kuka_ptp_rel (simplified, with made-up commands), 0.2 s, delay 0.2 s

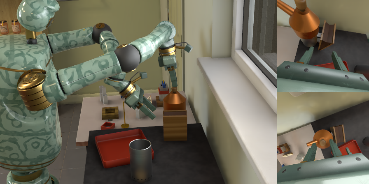R joints 116 6 -101 58 -116 106 -143, 633 -56 234, 16 -7 -98, -33 -94 1, 43. L joints 110 1 -111 102 -153 79 -105, 521 -96 134, 64 -22 -74, -33 -94 0, 61. Torso joints 257. Base. Camera 90 -1549 885, 23 89 -40, 96 -27 -5

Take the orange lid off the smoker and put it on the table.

L: PTP_REL {A1 0.02, A2 -0.10, A3 -0.17, A4 -0.26, A5 0.13, A6 -0.30, A7 0.09}
